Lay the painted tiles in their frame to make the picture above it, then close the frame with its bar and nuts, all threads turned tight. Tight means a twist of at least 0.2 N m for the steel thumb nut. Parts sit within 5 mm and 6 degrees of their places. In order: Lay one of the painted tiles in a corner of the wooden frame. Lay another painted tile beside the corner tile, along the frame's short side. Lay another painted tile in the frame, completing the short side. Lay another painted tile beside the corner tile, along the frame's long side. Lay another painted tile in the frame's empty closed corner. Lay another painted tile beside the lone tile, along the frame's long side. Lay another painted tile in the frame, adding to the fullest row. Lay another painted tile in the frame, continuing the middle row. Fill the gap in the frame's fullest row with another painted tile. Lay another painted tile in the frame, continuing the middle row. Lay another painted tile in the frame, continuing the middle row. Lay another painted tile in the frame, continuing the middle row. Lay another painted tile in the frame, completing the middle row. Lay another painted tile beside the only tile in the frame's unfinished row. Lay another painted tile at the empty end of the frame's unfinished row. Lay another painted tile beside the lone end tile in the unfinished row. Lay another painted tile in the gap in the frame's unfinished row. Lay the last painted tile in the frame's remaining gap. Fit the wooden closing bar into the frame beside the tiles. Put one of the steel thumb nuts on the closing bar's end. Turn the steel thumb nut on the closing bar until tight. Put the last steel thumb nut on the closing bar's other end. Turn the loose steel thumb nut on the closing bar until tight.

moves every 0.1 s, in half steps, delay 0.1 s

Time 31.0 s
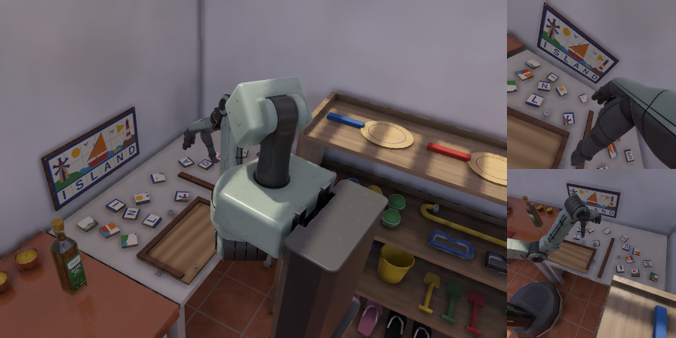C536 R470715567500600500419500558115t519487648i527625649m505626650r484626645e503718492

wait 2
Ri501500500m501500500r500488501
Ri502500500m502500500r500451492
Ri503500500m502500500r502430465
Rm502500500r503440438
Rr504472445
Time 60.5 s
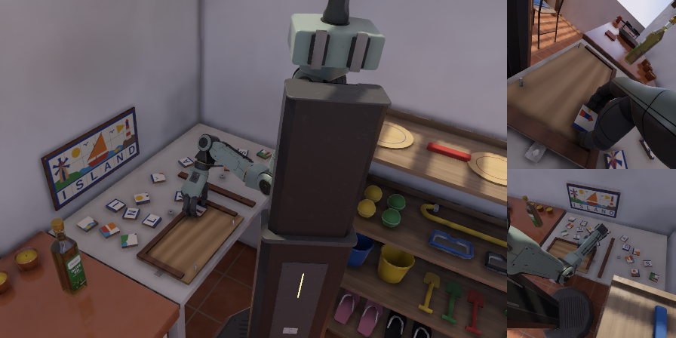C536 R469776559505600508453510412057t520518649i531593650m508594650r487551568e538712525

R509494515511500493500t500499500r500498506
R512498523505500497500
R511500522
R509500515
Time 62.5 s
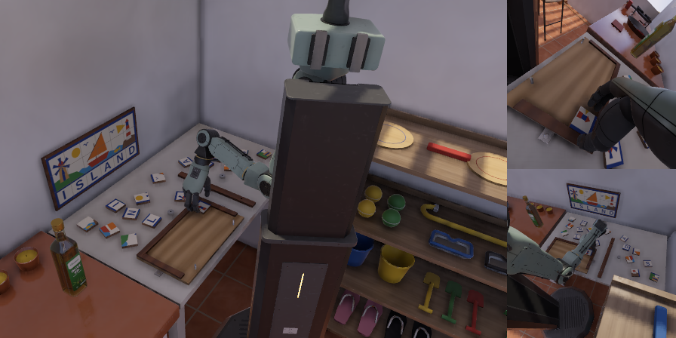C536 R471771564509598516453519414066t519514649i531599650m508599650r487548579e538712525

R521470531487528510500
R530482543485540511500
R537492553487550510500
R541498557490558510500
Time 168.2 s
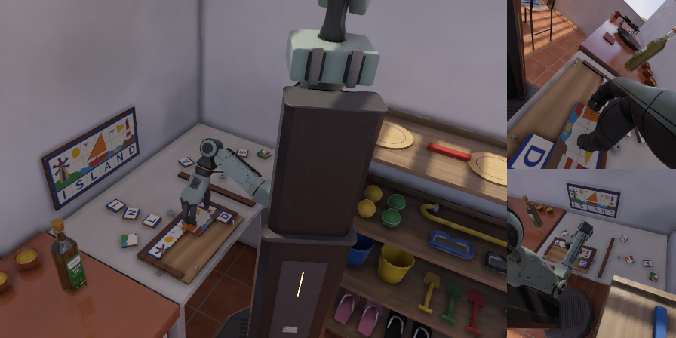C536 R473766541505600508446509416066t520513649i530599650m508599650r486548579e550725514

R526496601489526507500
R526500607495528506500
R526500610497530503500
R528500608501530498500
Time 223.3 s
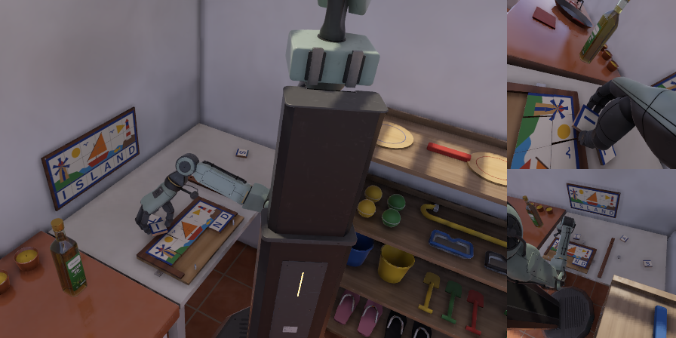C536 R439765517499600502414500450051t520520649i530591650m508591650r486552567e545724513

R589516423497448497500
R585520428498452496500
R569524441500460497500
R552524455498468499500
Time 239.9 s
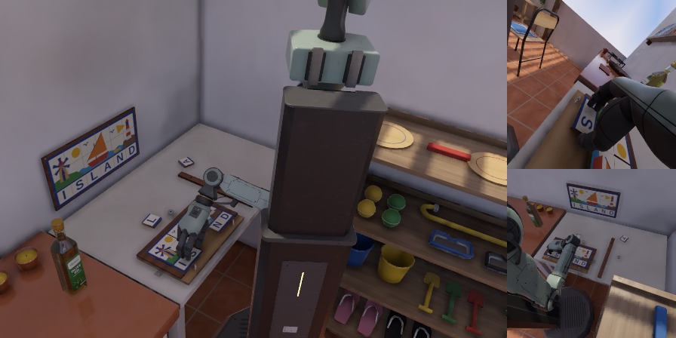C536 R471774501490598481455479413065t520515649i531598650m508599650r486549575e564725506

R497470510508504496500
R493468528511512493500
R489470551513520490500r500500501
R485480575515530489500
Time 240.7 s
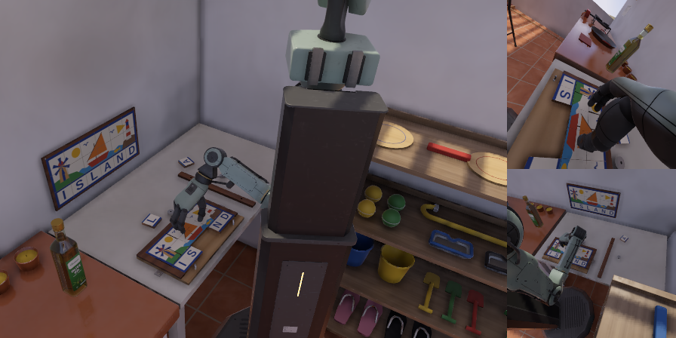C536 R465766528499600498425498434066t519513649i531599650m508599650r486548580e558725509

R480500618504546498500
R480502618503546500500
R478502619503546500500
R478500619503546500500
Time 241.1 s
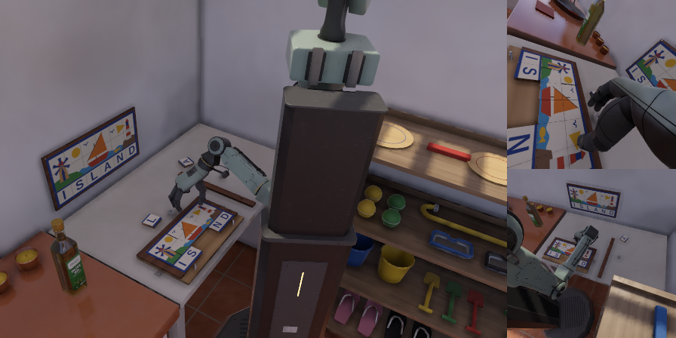C536 R461766554500600499407500463066t519513649i531599650m508599650r486548580e551725514

R479500617503546500500
R480500618503546500500
R480500618502546501500
R479500617502548501500
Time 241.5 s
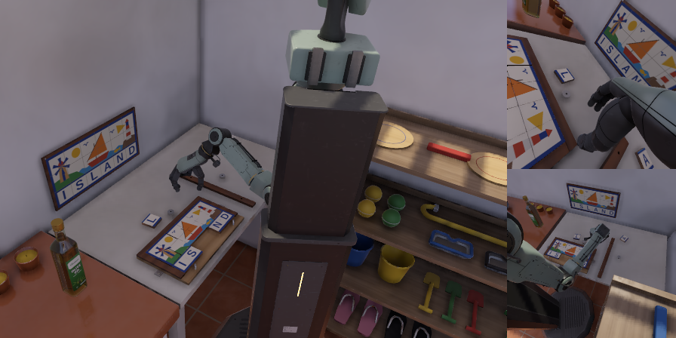C536 R456766580501600499400501498066t519513649i531599650m508599650r486548580e544723523

R479500617503546500500
R479500617503546500500
R479502617503546500500
R479504617504546501500
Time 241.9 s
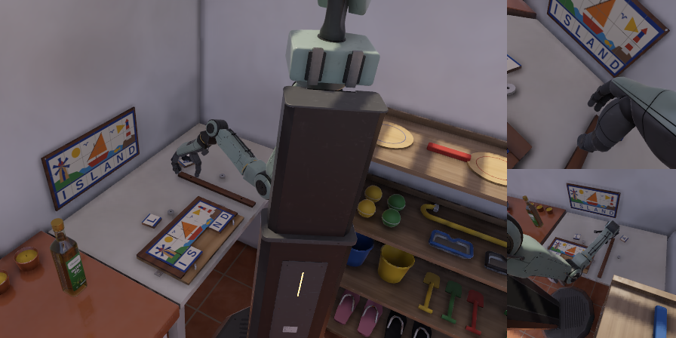C536 R452766606501600499405501533066t519513649i531599650m508599650r486548580e536720534

R479508617504546501500
R480514613503546500500
R481520606503542500500
R483522587504534501500
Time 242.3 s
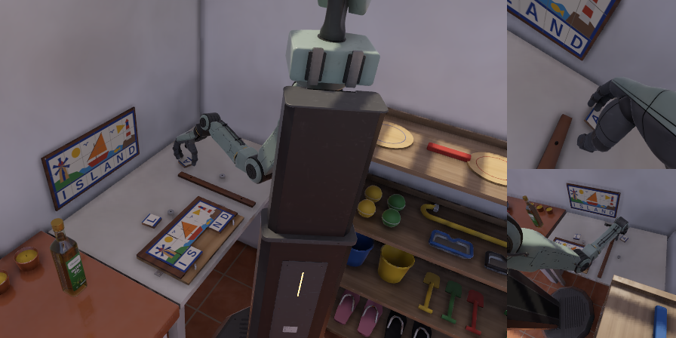C536 R447768631501600499422501563066t519513649i531599650m508599650r486548580e527713547

R488520565503526503500
R494516536502516501500
R497512516503508500500
R499508504
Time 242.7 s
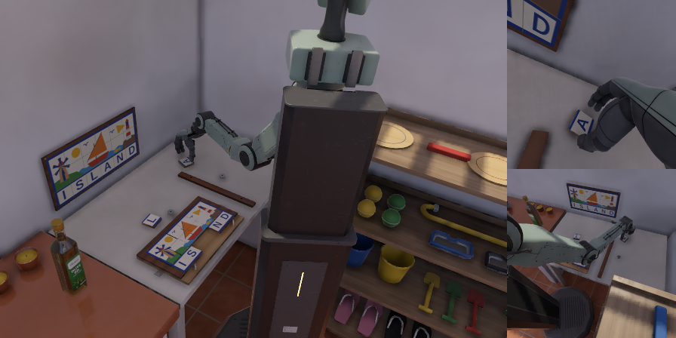C536 R445772644500600499434501575066t519513649i531599650m508599650r486548580e521707556

R499502502
hold
hold
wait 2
R500512500
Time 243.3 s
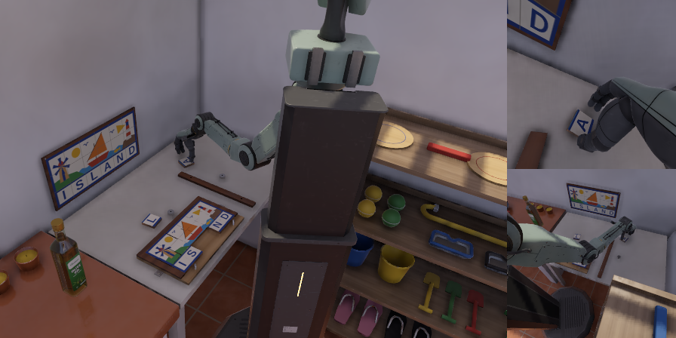C536 R445773644500600500434500575066t519513649i531599650m508599650r486548580e520706556

R500524500
R500530500
R500530500t500502500i500498500m500498500
R501524498t500505500i500495500m500495500
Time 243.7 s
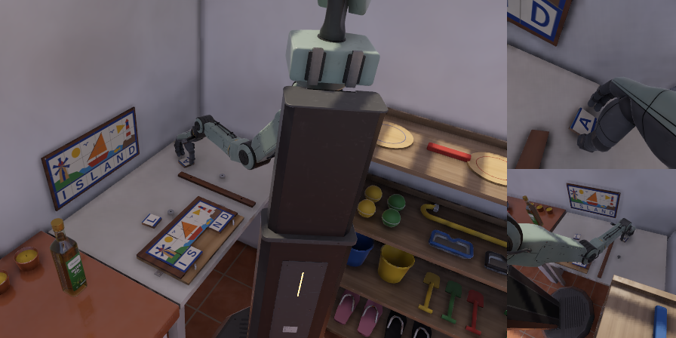C536 R445777644500600500434500575066t519513649i531599650m508599650r486548580e520706557

R501516498m500495500
Rt500505500i500495500m500495500
Rt500504500i500495500m500495500
Rt500504500i500495500m500495500
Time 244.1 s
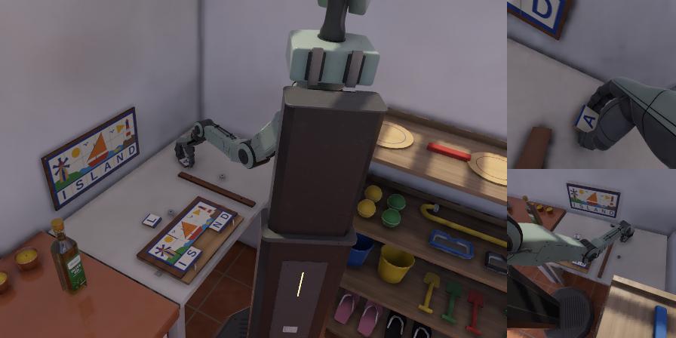C536 R445781644500600500434500575057t520518649i531594650m508594650r486548580e519705558

Rt500499500i501500500m500499500
Rt500505499i500499500m500498499r500500499
Rt501510499i499497500m500497499r500500496
Rt501514498i499494499m500495498
Rt501512499m500494499r500500496
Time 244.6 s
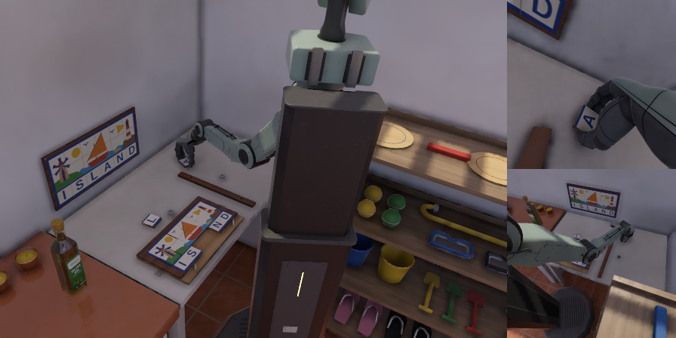C536 R445781644500600500434500575053t520520649i531592650m508591650r486548578e520705557

Rt500513499i500492499m500492499r500500497
Rt500513498r500500497
Rr500501497
R500492500m500493498r500501497e500492503
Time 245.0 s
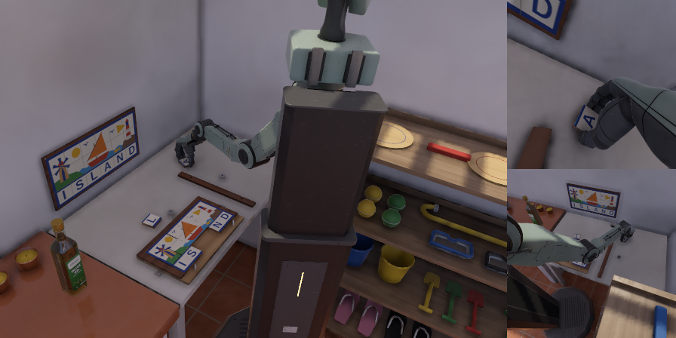C536 R445781644500600500434500575051t520520649i531591650m508591650r486549574e519705557

R500480500e500478503
R500464500r500501497e500464503
R500452500e502458501
R500444500e501460498
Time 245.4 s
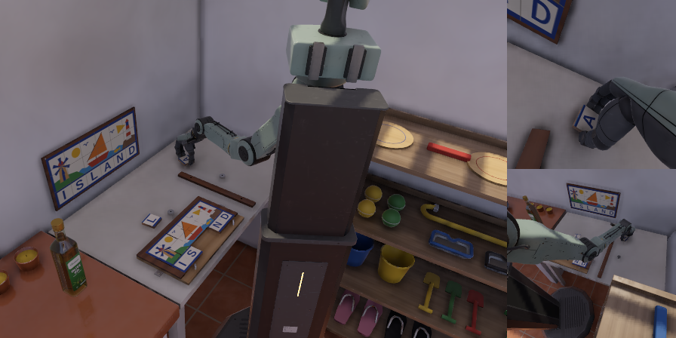C536 R445776644500600500434500575051t519520649i531590650m508590650r486550570e520701557

R500450500i499494499r500501498e501462498
R500460500e502460501
R500462500e500458503
R502458501e502458501
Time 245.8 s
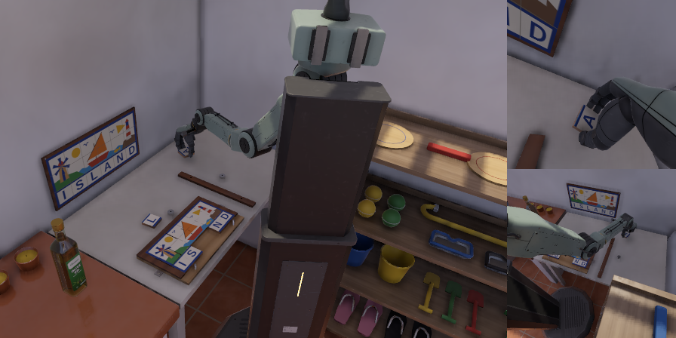C536 R445766644500600500434500575051t519520649i531590650m508590650r486551568e520692557

R502458501e502458501
R501460498e500458500
R500460500e500458500
R500464500e499458502
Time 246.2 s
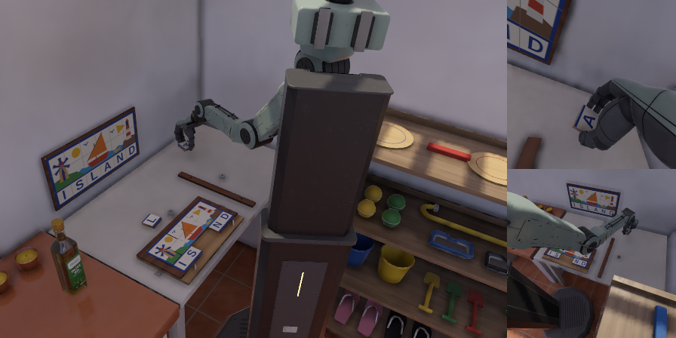C536 R445756644500600500434500575051t519520649i531590650m508590650r486551567e520683557

R500474500e497458503
R500488500
hold
hold
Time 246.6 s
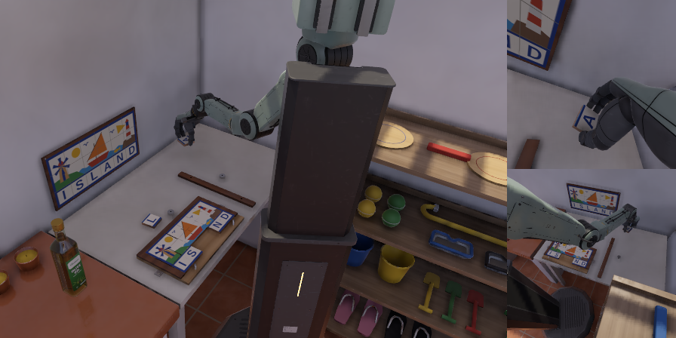C536 R445751644500600500434500575051t519520649i531590650m508590650r486551567e519675558

hold
hold
R502498494
R503500487499504502500
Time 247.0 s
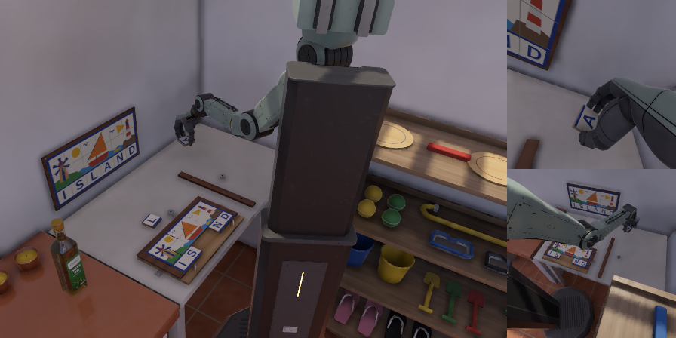C536 R445751644500600500434500575051t519520649i531590650m508590650r486551567e519675558

R508502471499508502500
R515504450500514500500
R522508422500522500500
R527510404500526500500t502514498r500501500
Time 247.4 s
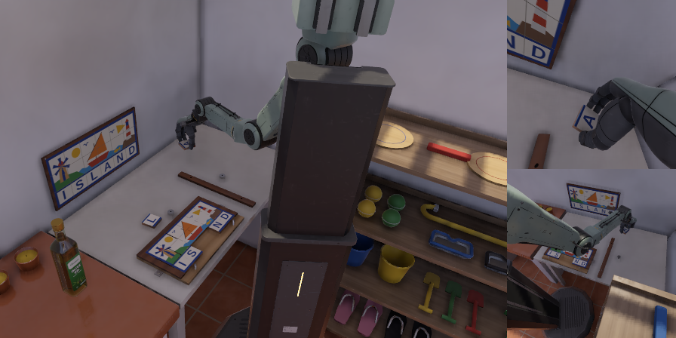C536 R448752636500600500441500581051t519520649i531590650m508590650r486551567e523680551

R531512393498528499500
R532514389498530499500
R532516389498532499500
R532514389498532499500
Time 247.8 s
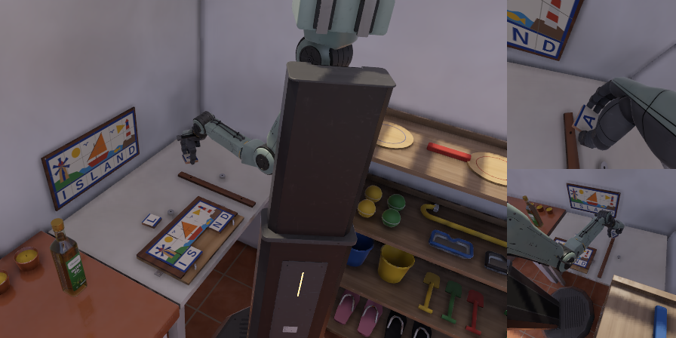C536 R455755612499600500460500592051t520520649i531590650m508590650r486552567e533690531

R532514389498530499500
R533514387498530499500
R533514387498532499500
R530514388498532499500
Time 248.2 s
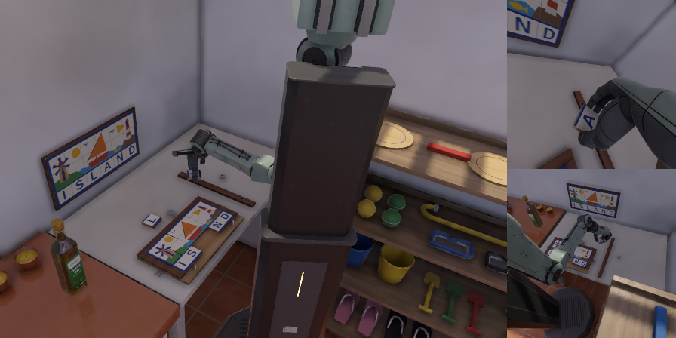C536 R462757588499600500483500599051t520520649i531590650m508590650r486552567e545694517

R530514388498530499500
R532514389498530499500
R532516389497530497500
R531516386497530497500
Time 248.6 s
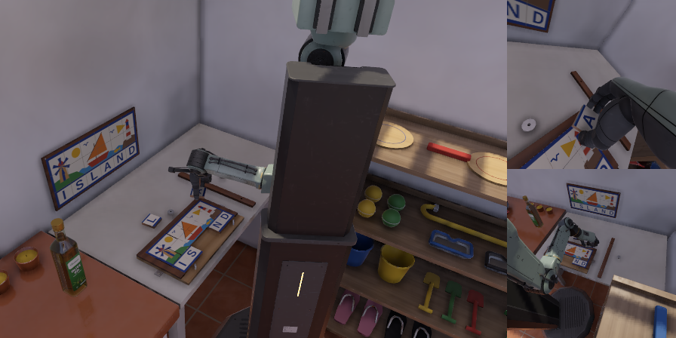C536 R469760563499600501507499600051t520520649i531590650m508590650r486552567e554695510

R531518386496532499500
R532524389496532499500t500513498i500494499
R530530390497530497500
R528532396497528497500
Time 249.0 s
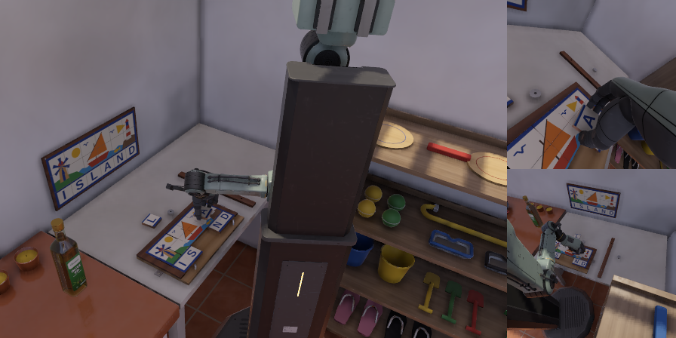C536 R477764539499600501531499595051t520520649i531590650m508590650r486552567e557695510

R523532415496522499500
R517528439496516499500
R510522462497510497500
R504514480497506497500
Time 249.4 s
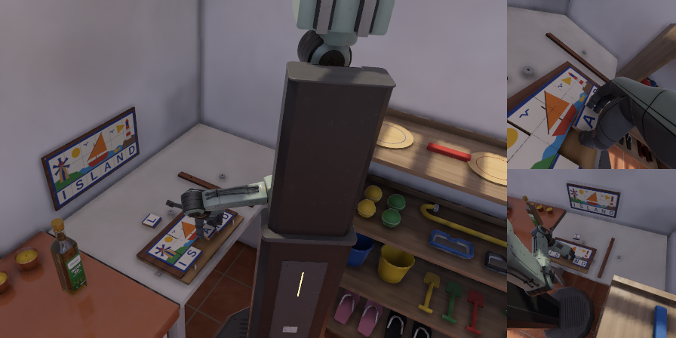C536 R482771522499600501545499589051t520520649i531590650m508590650r486552567e554695509

hold
hold
hold
hold
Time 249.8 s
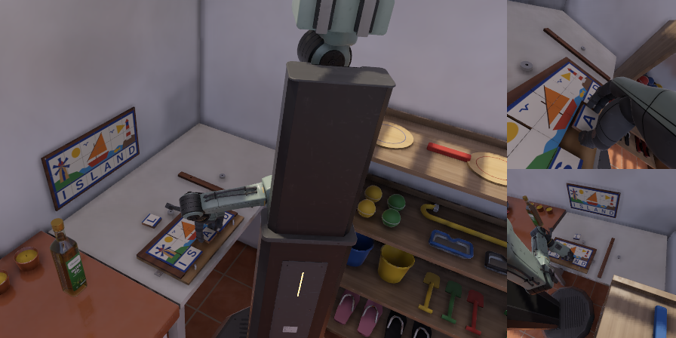C536 R482772521500600500547500588051t520520649i531590650m508590650r486552567e553695509

hold
R499514502497498500500
R499526502
R497524503498498499500
R496516502t500510499i500496500m499495499
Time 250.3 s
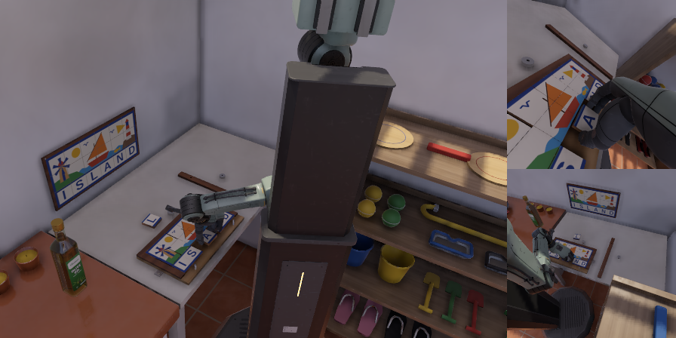C536 R482776521500600499546501589051t520520649i531590650m508590650r486552567e552695509

R496510502t500503500i500499500m500498500
R496506502t500499500i500501500m500501500
hold
R500500500503500500500i500501500m500501500
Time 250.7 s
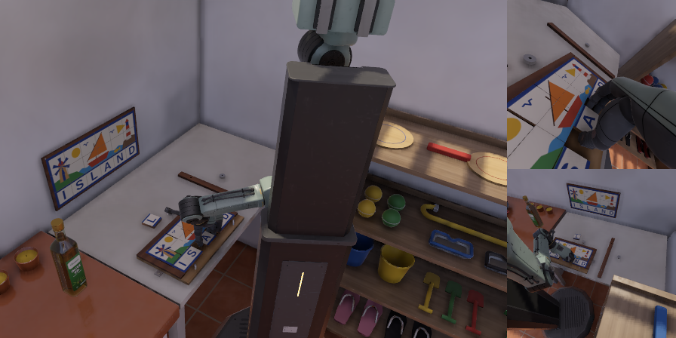C536 R481778521500600499546501589054t520518649i531591650m508591650r486552567e551695509

R498494499512500495500t500499500i500502500m500501500
R497490497519500490500t500497500i500503500m500504500
R498490499523500488500t500496500i500504500m500504500
R503492505520500488500i500504500m500504500r500499501
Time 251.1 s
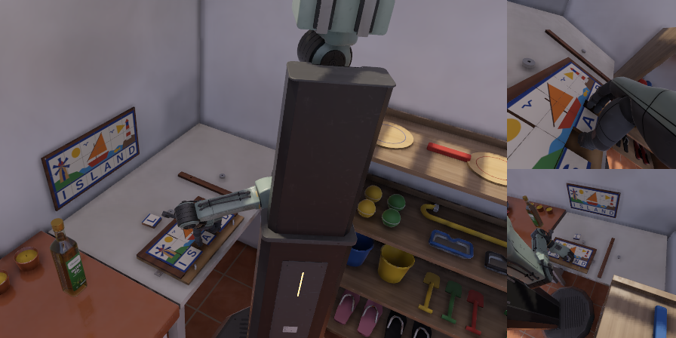C536 R481776522505599509545489588058t520516649i531594650m508594650r486552567e547695507

R510494513512500495500t500499500r500498506
R512498520504500498500t500501500r500497507
R512500520
R507500516
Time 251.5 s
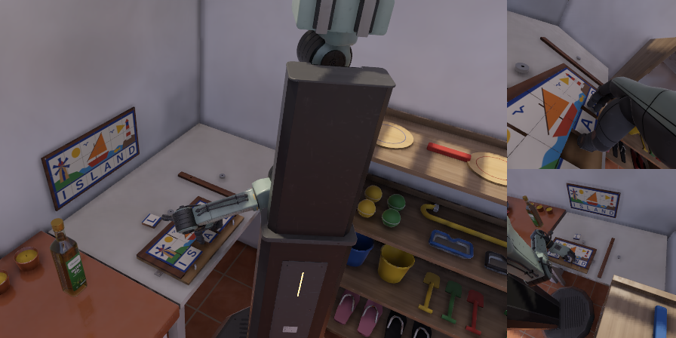C536 R483775525510598517545480587063t520514649i531597650m508597650r486549573e544694507

R505500509
R503500505
R502500504
hold
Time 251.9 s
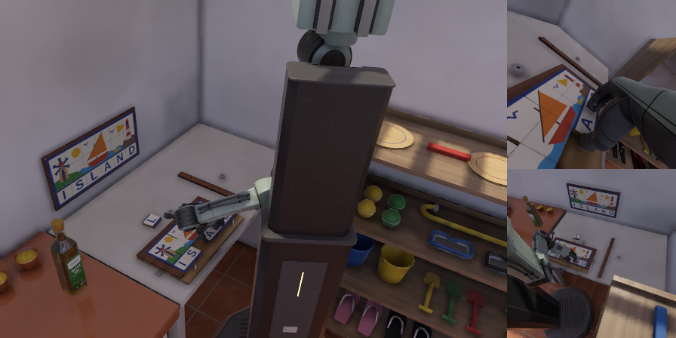C536 R484775527510598517545480587063t520515649i531597650m508597650r486549574e546695507

hold
hold
hold
R497500495
R495498491t500499500i500502500m500502500r500500501
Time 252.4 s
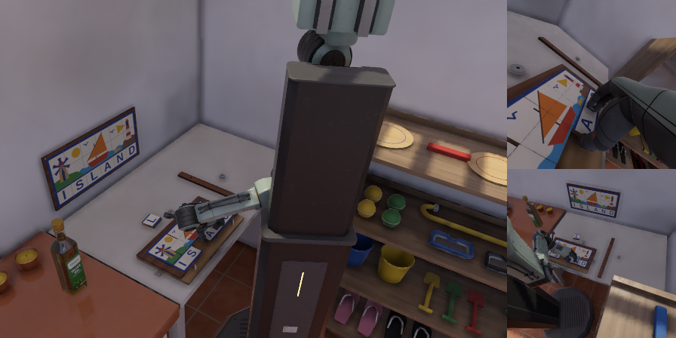C536 R484775527509598517545480587063t520515649i531597650m508597650r486549574e546695507

R498492493m500503500r500500503
R500484497t500498500r500500504
R497474500497498500500t500499500m500501500r500500504
R493468505495494503500i499501500
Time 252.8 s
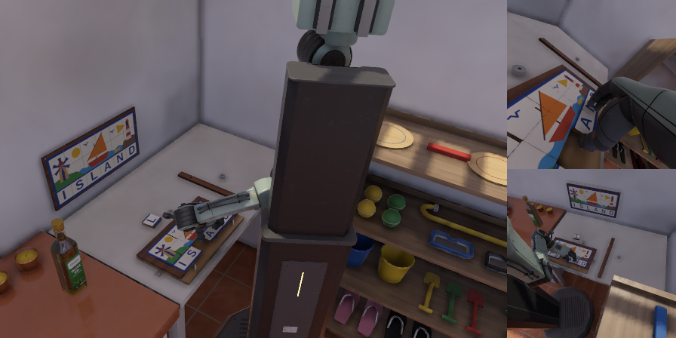C536 R483774526509598517545480587066t520514649i531598650m508599650r486549577e546694507

R482468509489484507500
R469472513485472506500
R454482519485458506500
R440490523485448506500
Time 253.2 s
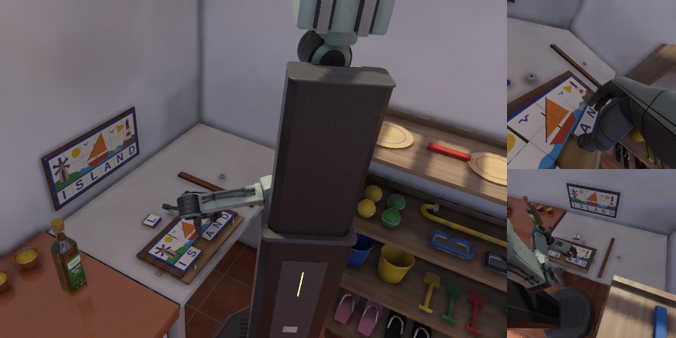C536 R479767527505599510534489594067t519513649i530599650m508599650r486549579e552695509

R433496522487442503500
R427498523492438501500
R425500522496438502500
R425500522500438503500
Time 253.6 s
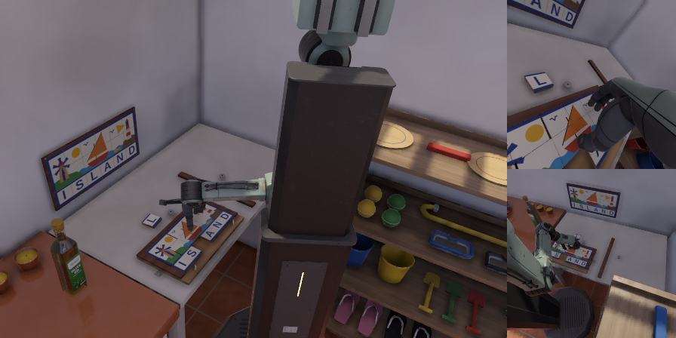C536 R464766532502600500491500600067t519513649i530599650m508599650r486549579e555695510

R425500522500438503500
R425500522500438503500
R431504521500440503500
R435508519500444503500
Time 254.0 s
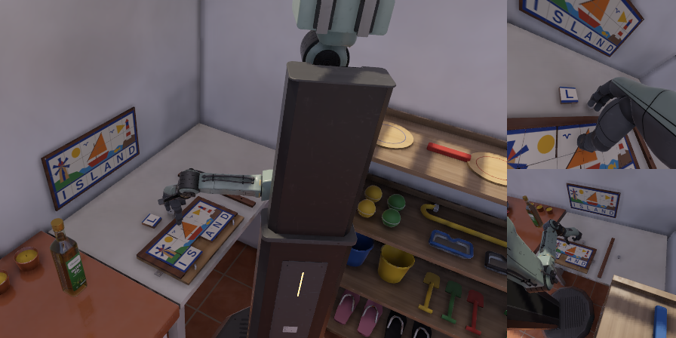C536 R448765537501600500447500585067t519513649i530599650m508599650r486549579e552695510

R436512518500448503500
R440516516499452502500
R446518515499456502500
R455520514500462503500
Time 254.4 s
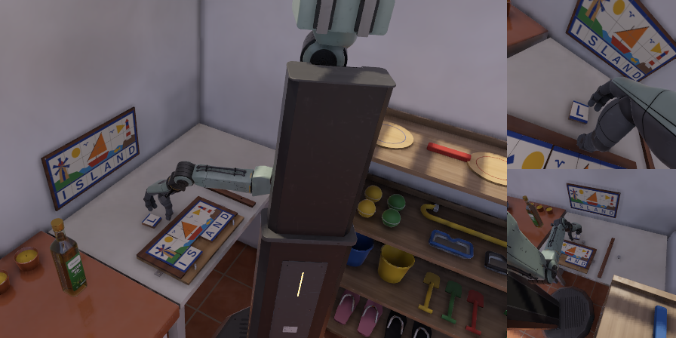C536 R434768541501600500418501557067t519513649i530599650m508599650r486549579e544694512

R466520511500470503500
R481516505499482502500
R492510501
hold
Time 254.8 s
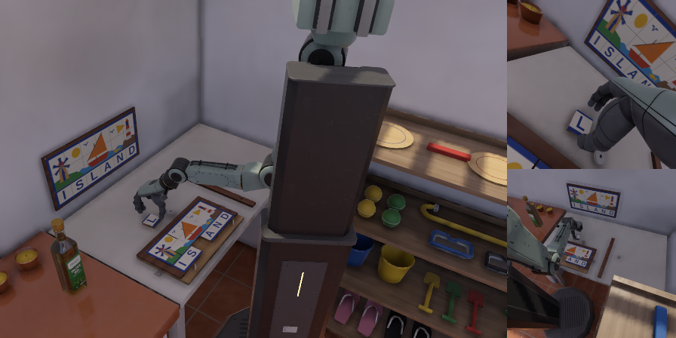C536 R426772543500600500407500536067t519513649i530599650m508599650r486549579e536693515

R500500500500500500500
hold
hold
hold
R500512500
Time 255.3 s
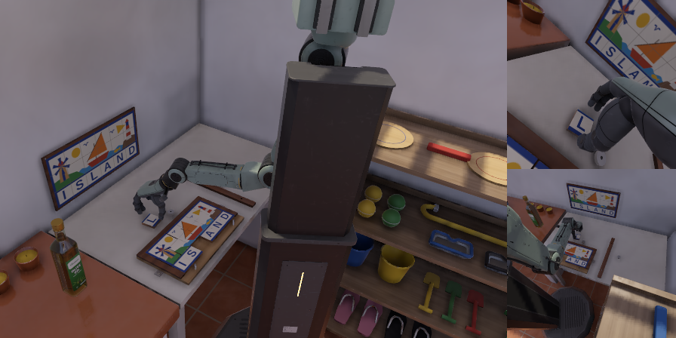C536 R426773543500600500407500536067t519513649i530599650m508599650r486549579e536693515

R500526500499500502500
R500530503
R502530501t500502500i500498500m500498500
R500524500t500505500i500495500m500495500
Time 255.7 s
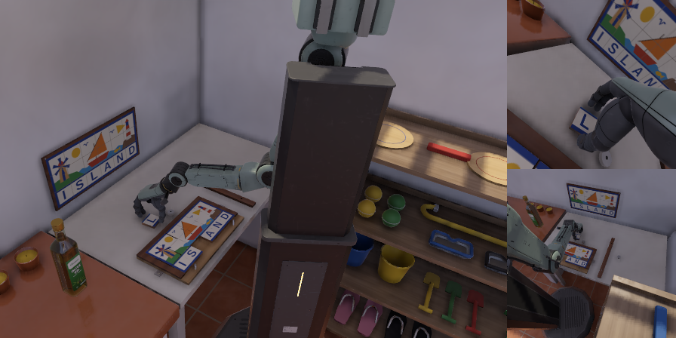C536 R426778543500600500407500536067t519513649i530599650m508599650r486549579e534693516

R500516500m500495500
R500506500t500504500i500495500m500495500
Rt500504500i500495500m500495500
Ri500495500m500495500
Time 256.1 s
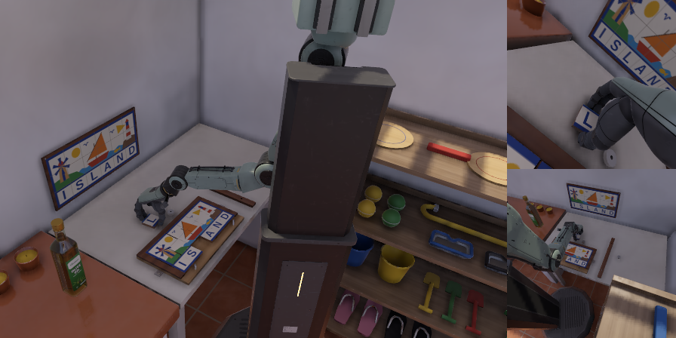C536 R426781543500600500407500536056t520518649i530593650m508593650r486549579e533692516

Rt500504500i500495500m500495500
Rt500503500i500499500m500499500
Rt500508499i500498500m500497499r500500498
Rt501513498i500496499m500495498r500500496
Rt501513498i500495499
Rt501514498i500493499m500492498r500500497
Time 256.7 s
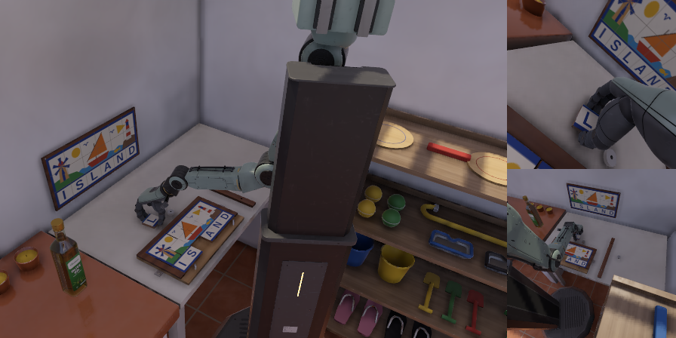C536 R426781543500600500407500536052t520520649i531591650m508591650r486549577e533692516

Rr500500497
R498498499i499493499r500500497
R498488499r500501497
R500476500r500501497
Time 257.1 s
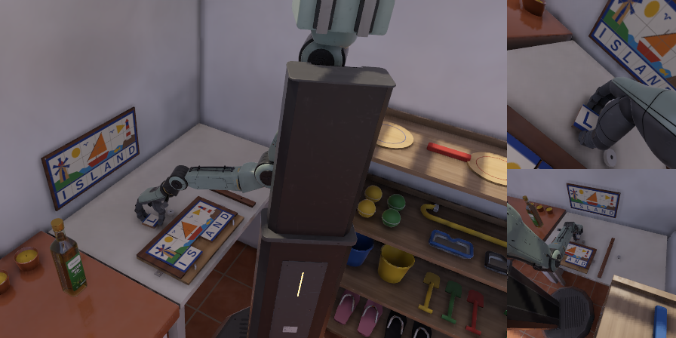C536 R426781543500600500407500536051t520520649i531590650m509590650r486549573e533692516

R504462498
R512450495r500501497
R528448484
R546454473500502500500
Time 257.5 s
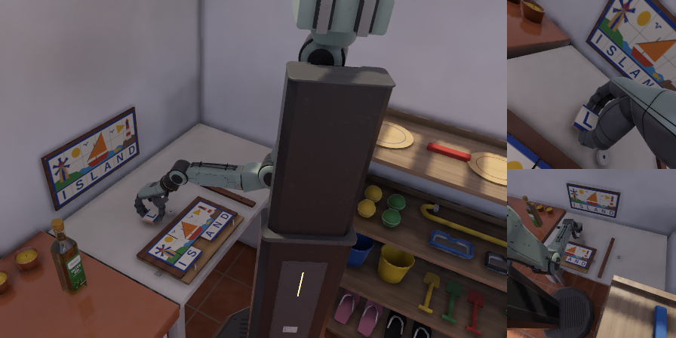C536 R427773543500600500407500536051t520520649i531590650m509590650r486550570e537693515

R569470461500504500500r500501498
R587486450498506499500
R598498443500506497500
R599502442501506498500
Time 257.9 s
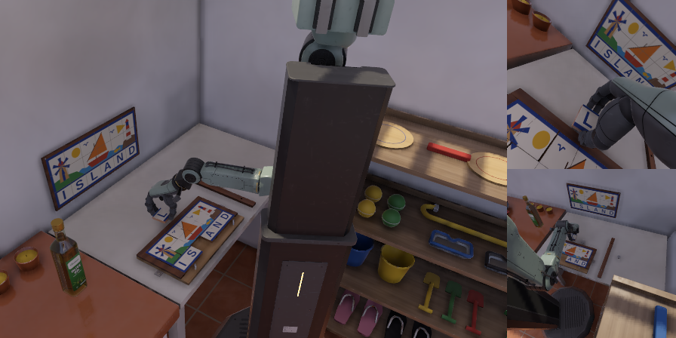C536 R441766534499600500408499539051t520520649i531590650m509590650r486551567e554695510

R602508442500506500500
R602512442498506499500
R598516443498506499500
R593520447498506499500
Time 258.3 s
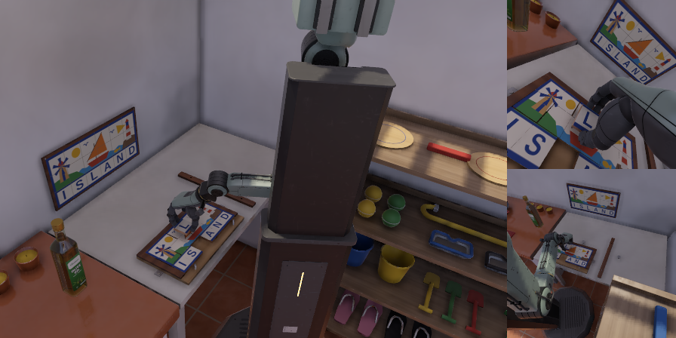C536 R463766522499600500410499543051t520520649i531590650m509590650r486552567e577693509

R577524457498504499500
R554522469498502499500
R531518481
R516512490
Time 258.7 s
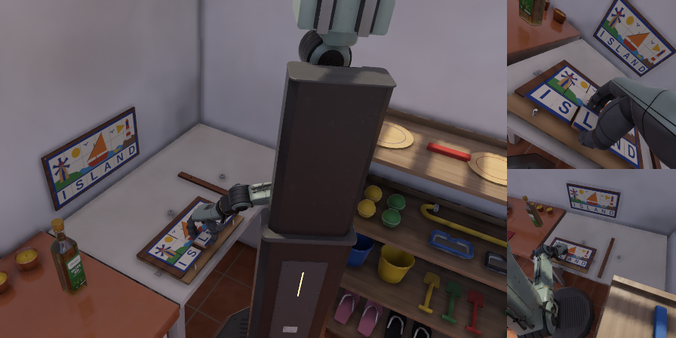C536 R480771512499600500411499546051t520520649i530590650m509590650r486552567e590689515

R505506497
R501502498
hold
hold
